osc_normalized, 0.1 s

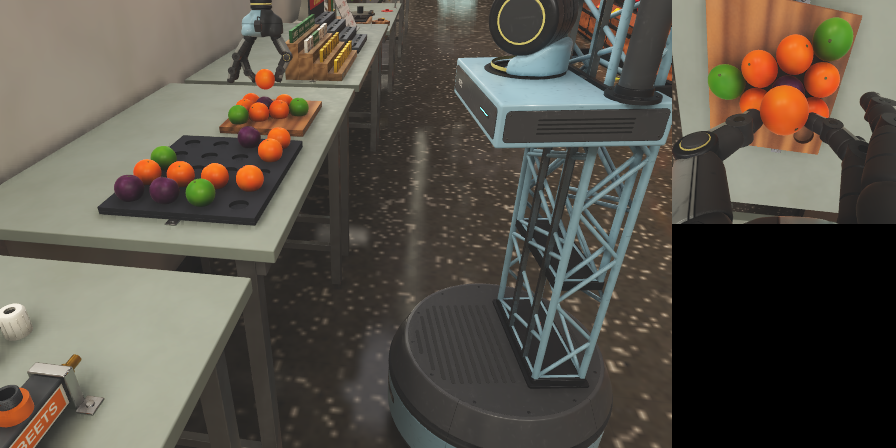R 656 -428 947, 1 11 -99, 100 -5 0, 47, tips 0 -37 176, 30 95 176, 0 34 178, -30 97 175. Camera 448 1068 1318, 1 -86 -51, -100 0 -2

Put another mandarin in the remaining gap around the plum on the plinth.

[-0.009, -0.099, -0.051, 0.010, -0.001, -0.038, 0.57, 0.000, 0.000, 0.000, 0.000, 0.000, 0.000, 0.000, 0.000, 0.000, 0.000, 0.000, 0.000]
